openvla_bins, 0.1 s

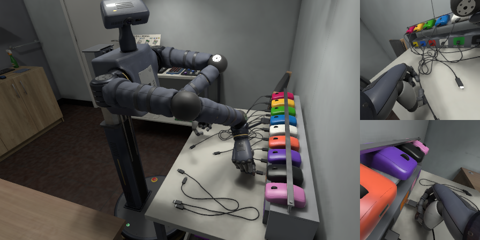R 285 207 848, 40 87 28, -38 44 -81, 0, tips 18 38 106, 19 51 108, 7 45 63, -10 43 56, -22 42 51. L 127 67 1091, 38 88 29, -85 46 -27, 10, tips 17 -30 107, 18 -65 108, 6 -44 74, -10 -40 66, -21 -39 59. Base. Camera 672, -8 -86 -51

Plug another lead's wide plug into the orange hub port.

128 128 128 128 129 128 0 128 128 128 128 128 128 128 128 128 128 128 128 128 128 128 128 128 128 128 128 128 26 128 128 128 128 128 128 128 128 128 128 128 128 128 128 128 128 128 128
